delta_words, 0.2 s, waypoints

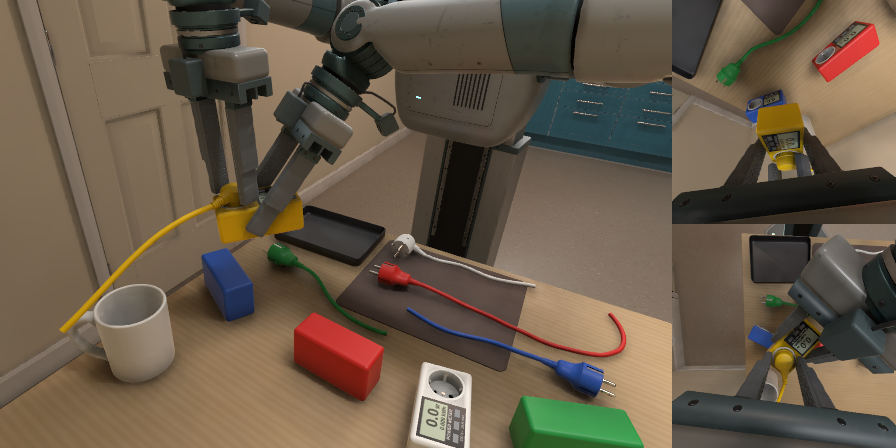R -119 223 479, 7 100 2, 79 -5 -61, 45. L -96 262 487, -53 83 -18, 33 0 -94, 60. Camera 434, 3 49 87, 100 -5 0

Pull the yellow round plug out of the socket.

R right 1 down 8 tipaway 0 L up 1 tipaway 0 close 10
